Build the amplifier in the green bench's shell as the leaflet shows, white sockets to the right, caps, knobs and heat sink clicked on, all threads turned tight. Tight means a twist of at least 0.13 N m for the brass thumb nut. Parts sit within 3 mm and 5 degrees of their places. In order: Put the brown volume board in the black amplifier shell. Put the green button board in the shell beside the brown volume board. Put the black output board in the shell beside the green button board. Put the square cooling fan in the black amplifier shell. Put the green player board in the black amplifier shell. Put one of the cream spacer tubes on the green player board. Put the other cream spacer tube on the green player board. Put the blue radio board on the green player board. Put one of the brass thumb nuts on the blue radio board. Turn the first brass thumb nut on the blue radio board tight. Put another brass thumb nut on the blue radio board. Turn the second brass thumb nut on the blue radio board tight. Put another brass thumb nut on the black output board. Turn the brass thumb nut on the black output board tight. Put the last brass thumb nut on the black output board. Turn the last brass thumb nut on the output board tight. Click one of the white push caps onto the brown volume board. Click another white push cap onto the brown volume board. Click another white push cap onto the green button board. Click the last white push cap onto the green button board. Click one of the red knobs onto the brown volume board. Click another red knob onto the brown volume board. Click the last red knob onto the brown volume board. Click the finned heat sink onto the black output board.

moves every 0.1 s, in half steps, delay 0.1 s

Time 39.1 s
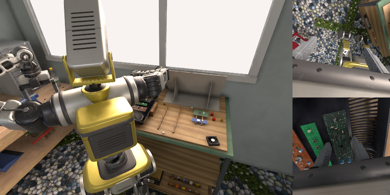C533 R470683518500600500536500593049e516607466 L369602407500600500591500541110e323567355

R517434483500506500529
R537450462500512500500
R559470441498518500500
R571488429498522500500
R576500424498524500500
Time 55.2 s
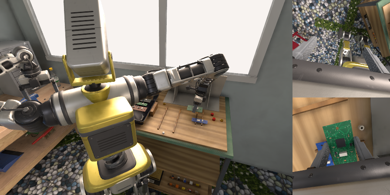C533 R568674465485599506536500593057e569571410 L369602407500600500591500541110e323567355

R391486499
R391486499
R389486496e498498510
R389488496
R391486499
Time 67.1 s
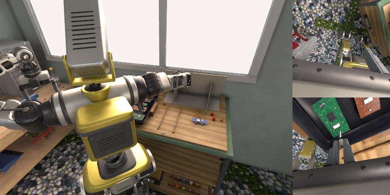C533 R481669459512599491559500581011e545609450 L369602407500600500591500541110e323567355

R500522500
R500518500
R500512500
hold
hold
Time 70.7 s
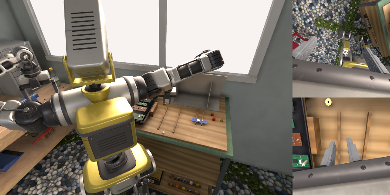C533 R526663471504597524599500484027e567568417 L369602407500600500591500541110e323567355

hold
hold
B500500505
B500500519
R498500502 B500500537
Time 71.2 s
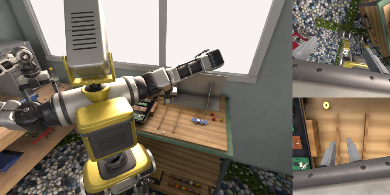C533 R525663472504597525599500483027e567568417 L369602406500600500591500542110e323567355

L498500498 B500500552
B500500557
B500500554
R500500500 L500500500 B500500542
B500500524
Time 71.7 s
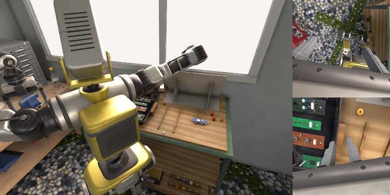C533 R503663484499597525600500502027e555568437 L362602389500600500581500558110e326567332

R502500500
R504500499 L502500502
hold
hold
hold
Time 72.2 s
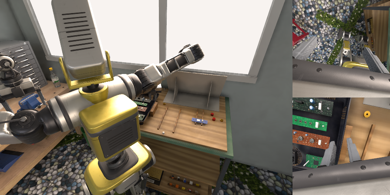C533 R501663485499597525600500505027e552568441 L362602388500600500580500560110e328567327

R504502521504514501500
R510504545510530500500
R515508566517544497500
R518510580521554496500
R520510591523562494500
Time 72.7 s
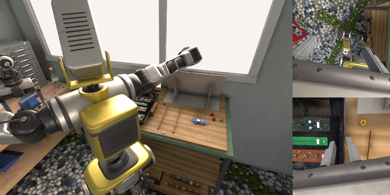C533 R503664495507594533598499480027e551572444 L362602387500600500580500560110e328567327

R522508595522564492500
R521508597521564487500
R523510598519564485500
R523510598517560485500
R525508598515554484500
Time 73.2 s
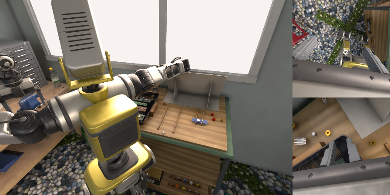C533 R509667521538585537570500428027e542591458 L362602387500600500580500560110e328567327

R529504599511540486500
R531504597506524491500
R539514586503512494500
R542526572
R536532549
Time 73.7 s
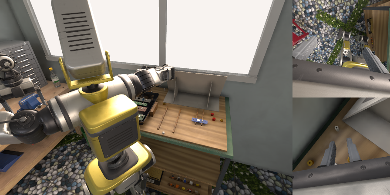C533 R518670546554579529547500412027e524606469 L362602387500600500580500560110e328567327

R528530527
R516518511
hold
hold
hold
R511516506
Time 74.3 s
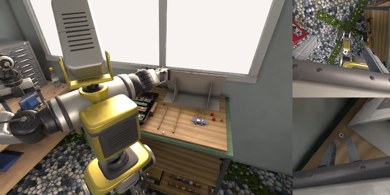C533 R523675551554579529548500412027e518609471 L362602387500600500580500560110e328567327

R521530510
R525536510
R524536512500498500500
R522532512
R518526511
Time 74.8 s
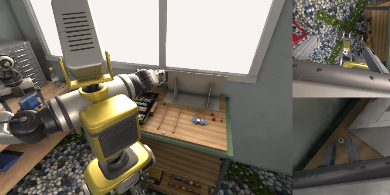C533 R528682553554579530548500412027e514612472 L362602387500600500580500560110e328567327

R511514506
hold
hold
hold
R500500500500500500473
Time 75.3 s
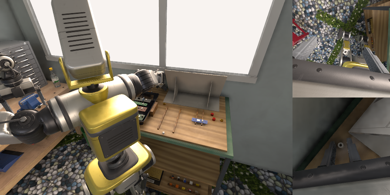C533 R531686555554579530549500413027e510614472 L362602387500600500580500560110e328567327

hold
hold
hold
R498498500
R487482494
R476464488
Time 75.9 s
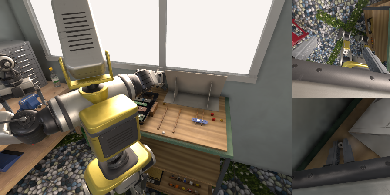C533 R531685555554579530549500413010e510614472 L362602387500600500580500560110e328567327

R467450480
R460444475500498502500
R453446465500486502500
R449454454500474500500
R445464442500460500500
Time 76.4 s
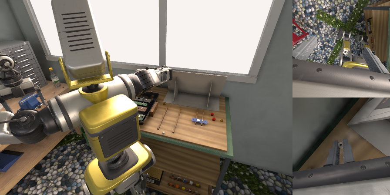C533 R521673549552579533553501415010e523607469 L362602388500600500580500560110e328567327

R443474431498446500500
R443486423498434500500
R441494418498428500500
R442496416498428502500
R441496418498428502500
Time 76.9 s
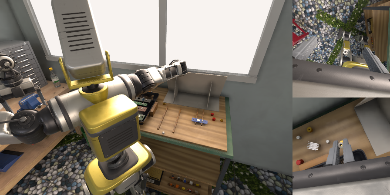C533 R506666530530578555588500452010e541594459 L362602387500600500580500560110e328567327

R441496418500426502500
R440494416500426500500
R442494416500426500500
R441494418498426500500e517460471
R441494418498426502500
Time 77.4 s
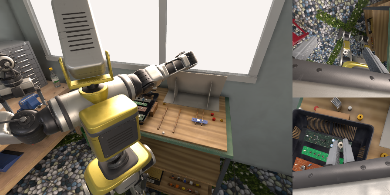C533 R490665508490578561599500517010e549578450 L362602387500600500580500560110e328567327

R441494420500426502500
R443496419500426500500e505480485
R443494419500428500500e504488489
R443494419500428502500e498492498
R445496421500428500500e487484516
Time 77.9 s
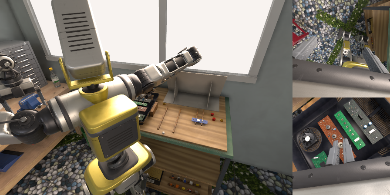C533 R475663486454579540565500576010e551572445 L362602387500600500580500560110e328567327

R451500432500438500500e479486529
R458504442500448500500e476494532
R466510453500456500500e478498533
R479526468500470500500e485520526
R491534484500486500500
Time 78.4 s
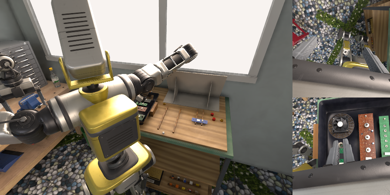C533 R462663469439579510517500599010e546570451 L362602387500600500580500560110e328567327

R497524493
hold
hold
hold
R500504500
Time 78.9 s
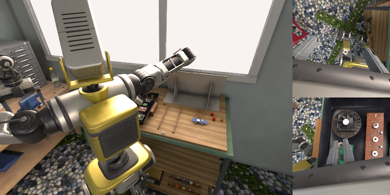C533 R461668467439579507511500599010e546575453 L362602387500600500580500560110e328567327

R500508500
R500514500
R500520500
R500522500
R502520500502500500500
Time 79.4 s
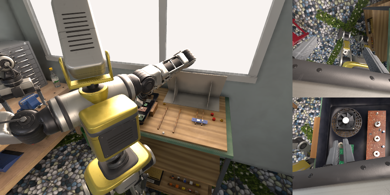C533 R461672466439579506511501599010e546578453 L362602387500600500580500560110e328567327

R500512498
R500504500
hold
hold
R500510500
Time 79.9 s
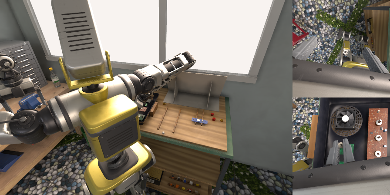C533 R461674466439579507511500599010e546581454 L362602387500600500580500560110e328567327

R500520500
R500524500
R500522500
R500522500
R500520500
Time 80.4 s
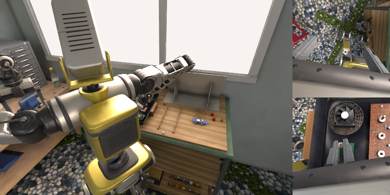C533 R461679466439579507511500599010e546585454 L362602387500600500580500560110e328567327

R500512500
hold
hold
R500500500500498500510
R500500500500498500509
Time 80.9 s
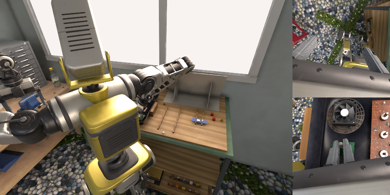C533 R461681466439579507511500599010e546588454 L362602387500600500580500560110e328567327

hold
hold
R502498500
R514482499
R529464497
R544454494500502500500
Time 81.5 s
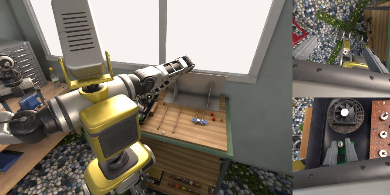C533 R462680466439579507510500599019e546585454 L362602388500600500580500560110e328567327

R554454491498502498524
R569464490499502494500
R580476486498504489500
R590490484499506486500
R599500481497506483500
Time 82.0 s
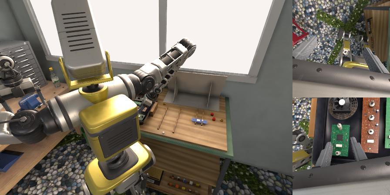C533 R479669464443581508513500599043e544561451 L362602387500600500580500560110e328567327

R603506482497508481500
R607508482495508481500
R607510482495508481500
R607510480495508481500
R605508480495506481500
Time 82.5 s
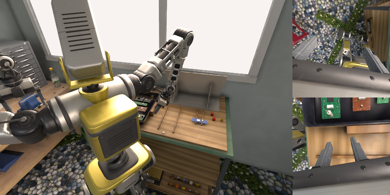C533 R507670459458590508520500598043e539549449 L362602387500600500580500560110e328567327

R605508480496506479500
R605508480496508479500e500500498
R605510480495508481500e504506501
R605510482495508483500e503512507
R605508482493508481500e503514509
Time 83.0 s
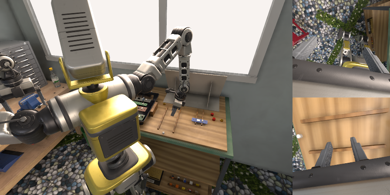C533 R535672454475597507527500596043e538548449 L362602387500600500580500560110e328567327

R605508480493508481500
R605508480493508481500
R603508482495508481500
R595508482495506483500
R575506487494504487500
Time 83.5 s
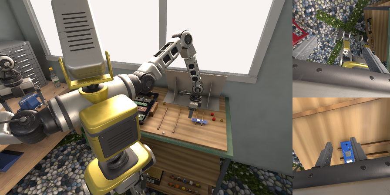C533 R564675449492600503534500594043e539554452 L362602387500600500580500560110e328567327

R552504491496504489500
R527502495
hold
R500500500
hold
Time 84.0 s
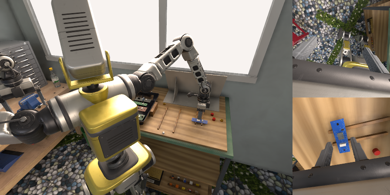C533 R576676446500600500536500593043e540558453 L362602387500600500580500560110e328567327

R500502500
R500514500
R500528500
R500534500
R500534500
R500532500
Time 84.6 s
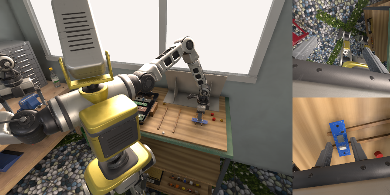C533 R576680446500600500536500593043e542562453 L362602387500600500580500560110e328567327

R500526500
R500514500
hold
hold
hold
R500500500500500500460
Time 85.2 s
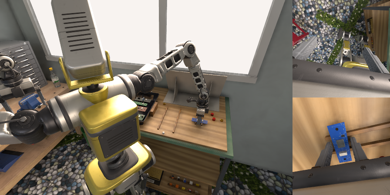C533 R576686446500600500536500593043e544566453 L362602387500600500580500560110e328567327

R500500500500500500460
R500500500500500500467
hold
R500488500
R500468500
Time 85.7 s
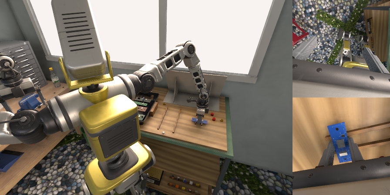C533 R576686446500600500536500593033e544566453 L362602387500600500580500560110e328567327

R485454505
R459452513
R433460521
R418472528
R407482530
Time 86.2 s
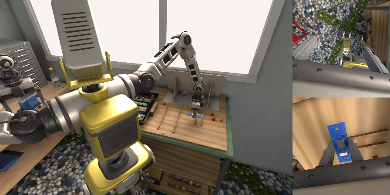C533 R565675450500600500536500593033e538555453 L362602387500600500580500560110e328567327

R403486531
R403486531
R403486531
R401488533
R401488531
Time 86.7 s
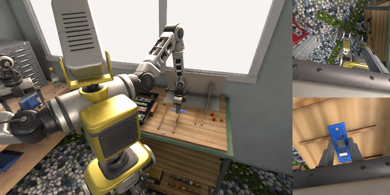C533 R539671458500600500536500593033e529545456 L362602387500600500580500560110e328567327

R403486531
R403486533
R403486533
R401486531
R417488522
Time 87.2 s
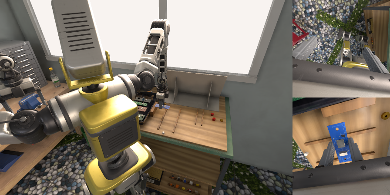C533 R513667467500600500536500593033e513541462 L362602388500600500580500560110e328567327

R447494513
R470496507
R479498504
R479498504
R478498508502500498500e513498496
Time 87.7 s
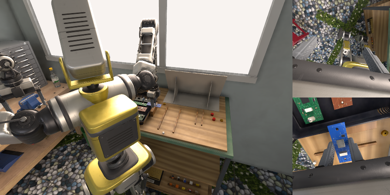C533 R501666470500600500536500593033e499539465 L362602387500600500580500560110e328567327

R477496506500500500500e534498492
R476496500e526498492
R475496502e507500497
R453494502e500500502
R420490504e503506505
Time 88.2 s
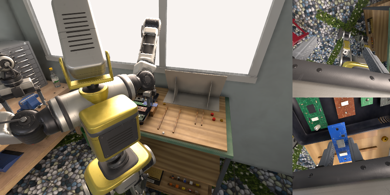C533 R494665471500600500536500593033e502538464 L362602387500600500580500560110e328567327

R403488497e506514509
R401490486e512524514
R426506471e510538524
R463530455e519558532
R486544463e529568534
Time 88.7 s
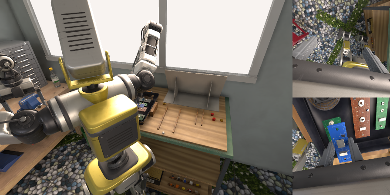C533 R472664467501600500536500593033e504543467 L362602387500600500580500560110e328567327

R497546483e524562527
R500532498e507538516
Re501514506
hold
hold
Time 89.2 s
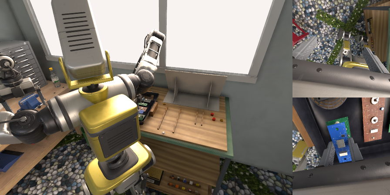C533 R471672463500600500536500593033e507556473 L362602388500600500580500560110e328567327

R500504498
R498508498498500500500
R498514498
R498516498
R500518500
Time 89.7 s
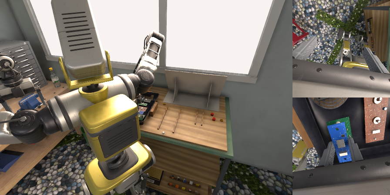C533 R471674463500600499536501593033e507557474 L362602387500600500580500560110e328567327

R500518500
R500516500
R500514500
R500510500
hold
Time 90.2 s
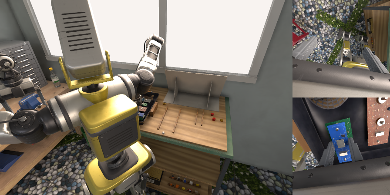C533 R471679463500600499536501593033e506562476 L362602387500600500580500560110e328567327

hold
R500502500500500500510
R500502500500500500508
R500496500
R500476500
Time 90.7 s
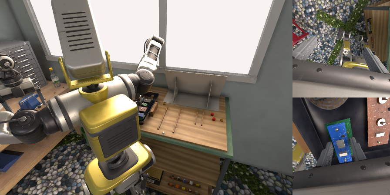C533 R471679463500600499537501593041e507563476 L362602387500600500580500560110e328567327

R500454502
R498436510e524448470
R495426517e533444461
R491418527e532442457
R490412533
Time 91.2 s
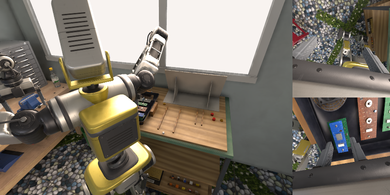C533 R470664466499600500537501593041e512552470 L362602387500600500580500560110e328567327

R495414517
R503426492
R509454471
R513480464
R508496477
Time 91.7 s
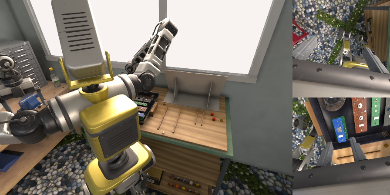C533 R470646465499600499536501593041e521541457 L362602387500600500580500560110e328567327

R503500492
hold
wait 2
R503498507502500500500
R509494518504502501500
R517490527506506499500e531512487
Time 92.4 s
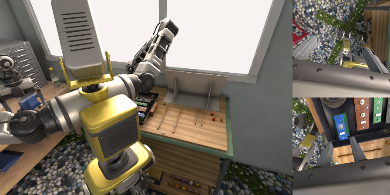C533 R471645464500600500536500593041e522540456 L362602387500600500580500560110e328567327

R524488537506506499500e545522486
R529488542506506501500e552528481
R535488545506508501500e554534479
R537492541506508499500e556546480
R536496537e554554483
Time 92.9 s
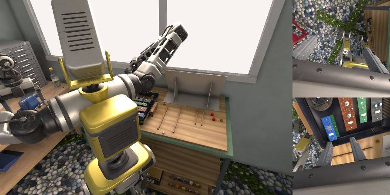C533 R478642473499600505542496591041e534546451 L362602387500600500580500560110e328567327

R533500532500502500500e549562486
R525504529e540564493
R519508522496498499500e531566499
R513510517494494499500e522566504
R506512513494492499500e515562507
